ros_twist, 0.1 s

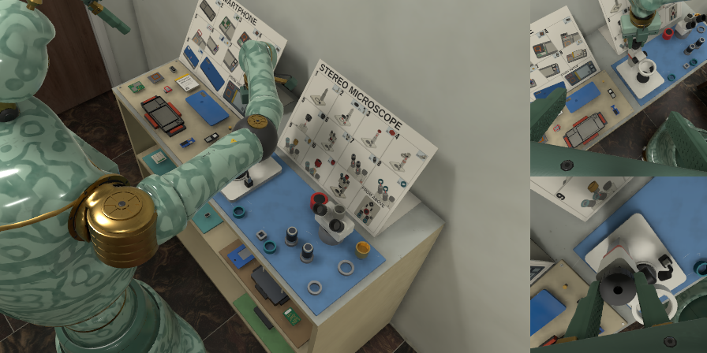R 592 -80 189, 0 0 -100, -65 -76 0, 34. L 453 175 496, 40 -46 -79, -85 -50 -14, 110. Base. Camera -123 -657 1139, 48 37 -80, 61 -79 0

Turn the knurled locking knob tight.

right_twist: {linear: {x: 0.000, y: 0.000, z: 0.000}, angular: {x: -0.02, y: 0.01, z: -1.96}}
right_gripper: {position: 0.001}
left_twist: {linear: {x: 0.000, y: 0.000, z: 0.000}, angular: {x: 0.00, y: 0.00, z: 0.00}}
left_gripper: {position: 0.110}
cmd_vel: {linear: {x: 0.000, y: 0.000}, angular: {z: 0.00}}
